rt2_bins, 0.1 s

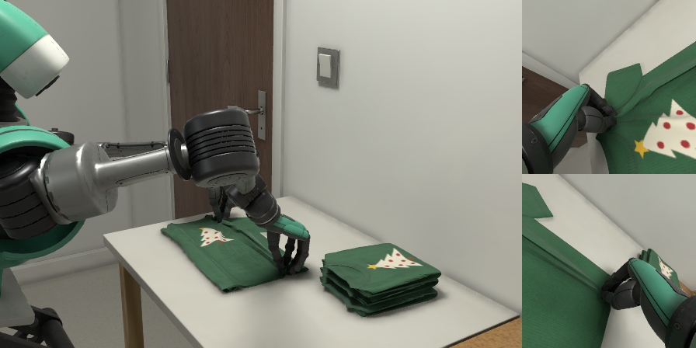R 587 -139 17, 0 1 -100, 100 -4 0, 0, tips 15 37 125, 21 50 126, 5 51 126, -13 47 122, -28 49 109. L 605 170 16, 0 -1 -100, -100 4 0, 0, tips 15 -39 125, 22 -52 126, 2 -50 125, -13 -47 122, -28 -49 109. Base. Camera -91 -1097 593, 51 80 -30, 84 -54 1

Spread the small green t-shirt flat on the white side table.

0 128 128 128 128 128 128 255 128 128 128 128 128 128 128 128 128 128 128 128 128 128 128 128 128 128 128 128 128 255 128 128 128 128 128 128 128 128 128 128 128 128 128 128 128 128 128 128
